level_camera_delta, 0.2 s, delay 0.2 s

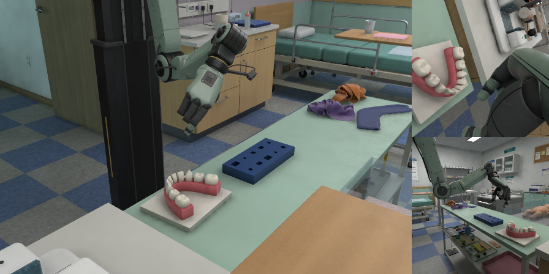R -38 417 1001, -41 90 15, -26 4 -96, 29, tips 20 23 148, 20 90 150, 8 53 89, -13 48 79. Camera 605, 0 41 91, 100 0 0

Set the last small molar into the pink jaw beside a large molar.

done
